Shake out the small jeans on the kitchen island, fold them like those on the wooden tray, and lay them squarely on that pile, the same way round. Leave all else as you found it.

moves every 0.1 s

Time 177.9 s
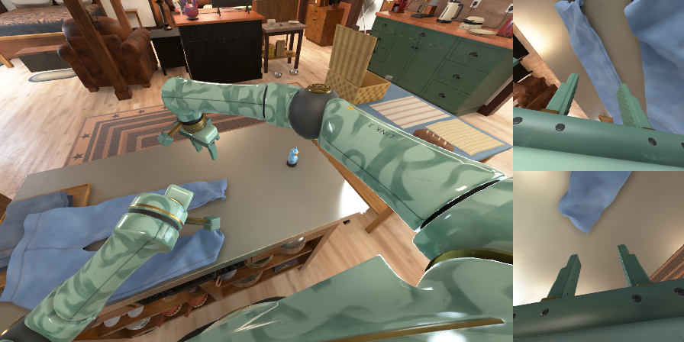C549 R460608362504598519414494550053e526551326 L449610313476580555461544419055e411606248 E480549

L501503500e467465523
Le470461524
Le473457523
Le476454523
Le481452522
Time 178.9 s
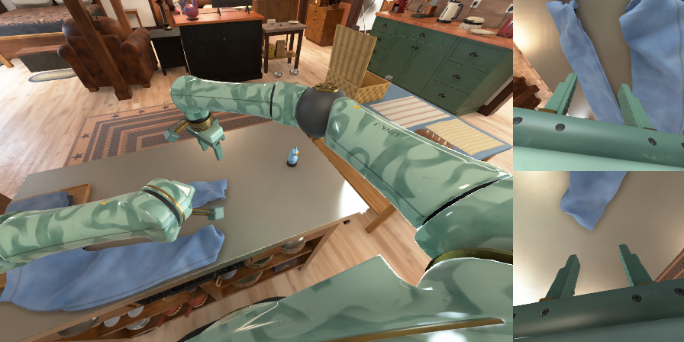C549 R465609363504599515421494561060e529551328 L451611312477586545476539411058e394571268 E480549

R519505505497514502500 L507504499490487491500
R518505504496514502500 L507504499490487491503
R518504504496513502500 L507503499491488492500
R518504504497513502503 L508503498491488492500
R519504505497513502500 L508503498490487491500
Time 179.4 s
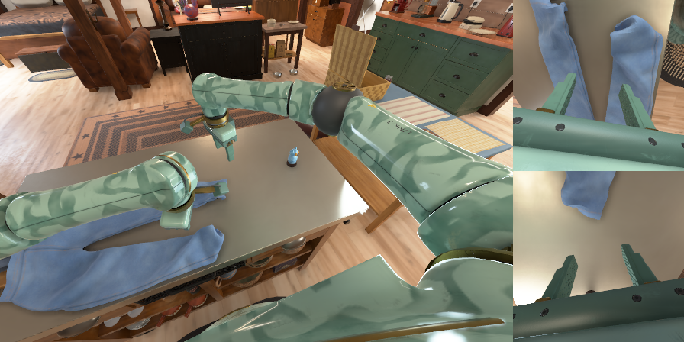C549 R474611365504600509438495578063e537551330 L455613312483596524503525403061e397568271 E480549

R519505504496513502500 L508503498490487491503
R518505504496513502500 L507502499491487491500
R518504505497513502503 L508502499491487492500
R518504505497514502500 L508503499491487491500
R518504504496514502500 L508503499491487491500
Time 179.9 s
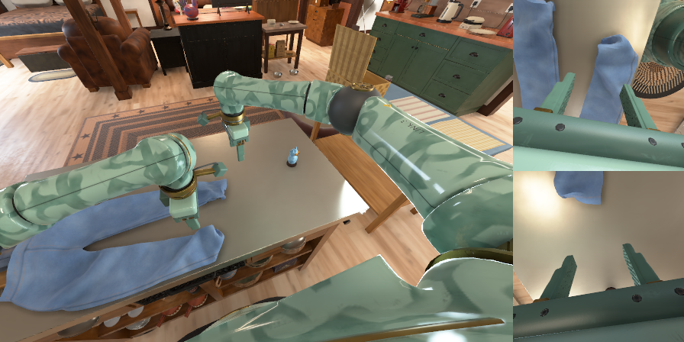C549 R484613368501600502459499591066e546552332 L459613311496600505529506404064e399567273 E480549

R513503503497510501500 L506502499493490494500
L503501499496495497503
R501501500
hold
hold
hold
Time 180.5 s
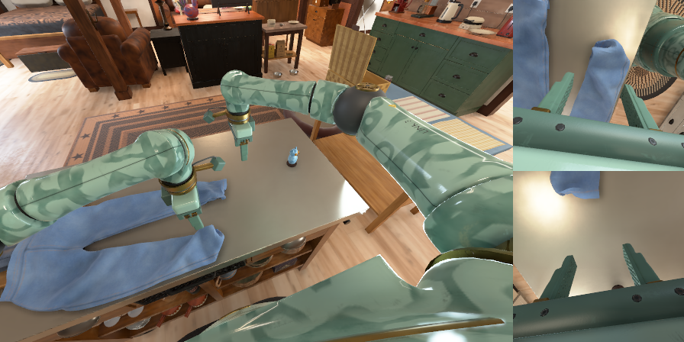C549 R486614369500600500465500594066e549553332 L460614311500600500535500406067e399567273 E480549

R500502500 L500502500
R500506500e502506501 L500507499e497493503
R500514499e503518502 L500515499e495490506
R501523500e503528502 L500522500e494493508
R501529501e502532502 L500527501e496498508
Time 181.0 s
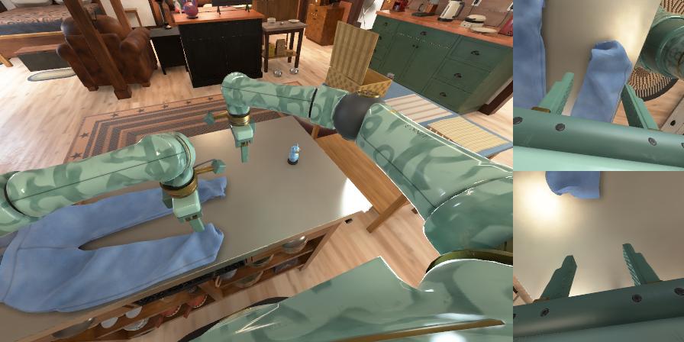C549 R487615368500600500465500594066e549554331 L460615310500600500535500406067e398560274 E480549

R500527500e502529503 L500527500e497503507
R500524499e502525504 L499524499e497505506
R500521499e503523504 L499522499e497506506
R500522500e503523504 L500521500e498505507
R500522500e503523505 L500522500e498505507
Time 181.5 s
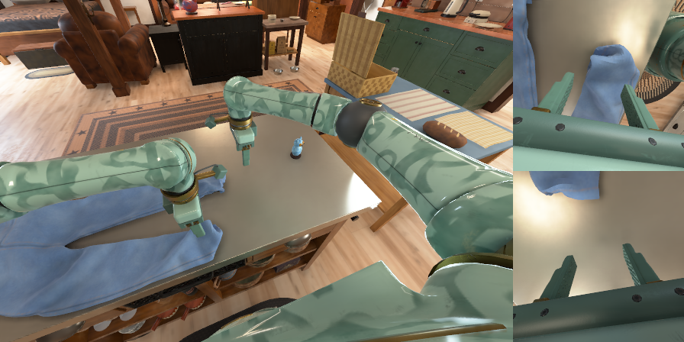C549 R488616365500600500465500594066e552558330 L461616307500600500535500406067e398553274 E480549

R500518500e504521506 L500518499e498502507
R500510500e503514505 L500511499e499496506
R500502499 L501503499e501490504
R500499499 Le501492501
hold
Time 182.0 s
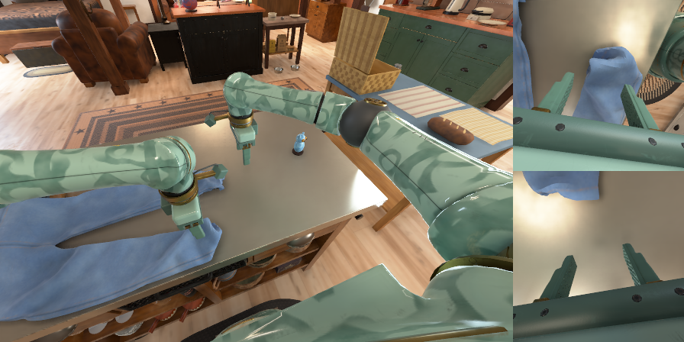C549 R488613363500600500465500594066e553559330 L462613306500600500535500406067e398547275 E480549

hold
hold
R488504497 L496503494500500500497
R475505494500500501496 L493505488500500500495
R468506493 L490506485
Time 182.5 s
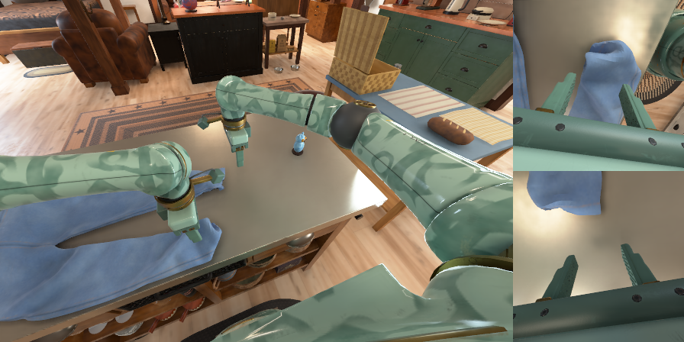C549 R483614362500600499465500594061e548559329 L460614303500600500535500406062e396547274 E480549

R468505493 L490506486
R469506493 L492506487
R469506493500500500496 L492506487500501501495
R469506493 L491505486
R471506494 L492506487500500500500
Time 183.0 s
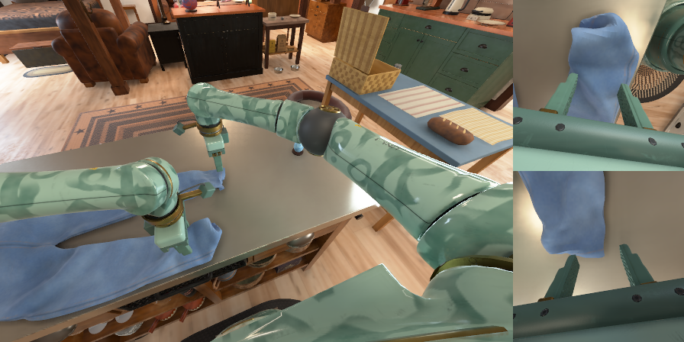C549 R466617358500600499465501594058e532560326 L455617295500600500534500406057e391548269 E480549

R481509496 L495510492
R493513499 L499513497
R501516501 L501515499
R501516500 L501515500
R500516499 L500515500
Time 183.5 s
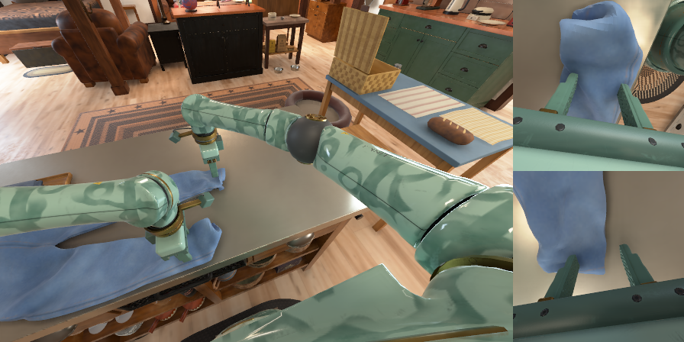C549 R462623358500600499465501594058e526563323 L455623294500600500535500406057e390553268 E480549

R499515499 L500514499
R500516500 L500515499
R500515500 L500514500
L500509500
R500507500
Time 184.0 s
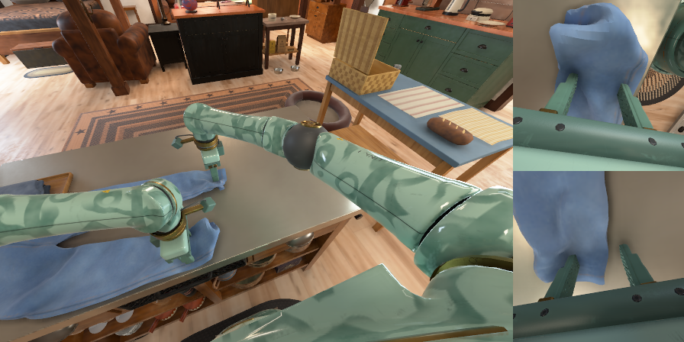C549 R462628358500600499465501594057e524565322 L454628295500600501535501406057e390556268 E480549

L500507500
hold
R500506501501500500493 L500507500498500500494
hold
R500506502501501500493 L500506499499500500492
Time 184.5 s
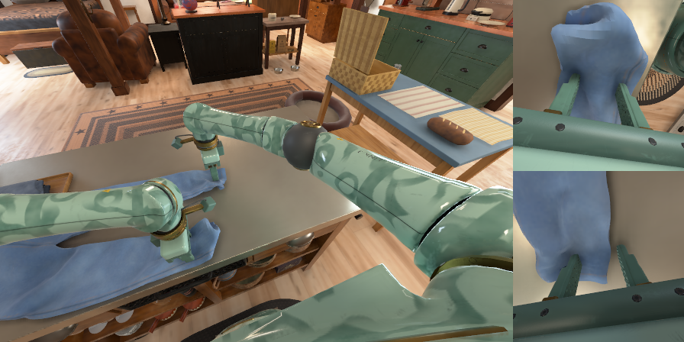C549 R462628358500600499465501594044e524565322 L454627295499600501535501406043e390556268 E480549

R500505502 L500505499
R500505502501500500492 L500505499498500499493
hold
L500505499499500500497
L500505499499500500500
